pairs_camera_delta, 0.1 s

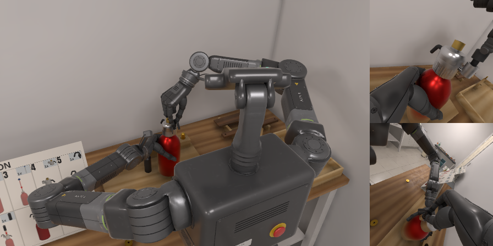R -37 -8 1192, -5 82 56, -81 29 -51, 0, tips 15 37 125, 16 55 126, 6 45 65, -10 42 58, -21 41 52. L -55 99 1311, 80 30 51, 25 60 -76, 83, tips 11 6 124, 21 -91 125, 4 -92 127, -13 -93 122, -28 -87 109. Base. Camera 1002, 1 -79 -61

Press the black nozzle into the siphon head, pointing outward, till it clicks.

R: position x=+1 y=+3 z=+4 rotation rx=+0.0 ry=+0.1 rz=-0.2 thumb thumb_x=+2 thumb_y=+14 thumb_z=-5 index index_x=+3 index_y=-14 index_z=-5 middle middle_x=+0 middle_y=+0 middle_z=-2 ring ring_x=+0 ring_y=+1 ring_z=-2 little little_x=+0 little_y=+1 little_z=-1 | L: position x=+0 y=+0 z=+1 rotation rx=-0.8 ry=-0.2 rz=+0.3 grip=-15 thumb thumb_x=+1 thumb_y=-42 thumb_z=+1 index index_x=-1 index_y=+30 index_z=-2 middle middle_x=+0 middle_y=+29 middle_z=-8 ring ring_x=+1 ring_y=+6 ring_z=+0 little little_x=+0 little_y=+3 little_z=+1 | base forward=+0 left=+0 turn_left=+0.0
